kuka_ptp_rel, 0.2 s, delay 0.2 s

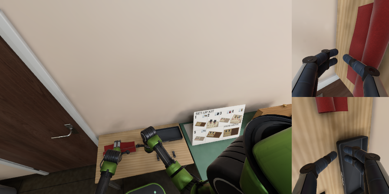R joints -18 -9 100 7 -106 27, 412 -127 926, 39 -6 -92, 91 -13 40, 14, tips 0 -16 145, 12 15 146, -12 15 146. L joints -25 -14 97 -4 -70 18, 474 80 928, 80 -12 -59, -58 9 -81, 10, tips 0 14 146, 12 -13 147, -12 -13 146. Torso joints 825. Base. Camera 108 -23 1828, 63 -19 -75, -29 -96 0

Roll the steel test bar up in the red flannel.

R: GRIP(13.5)
L: PTP_REL {A1 -0.93, A2 -1.49, A3 -0.76, A4 -0.30, A5 2.16, A6 1.18}
L: GRIP(10.3)
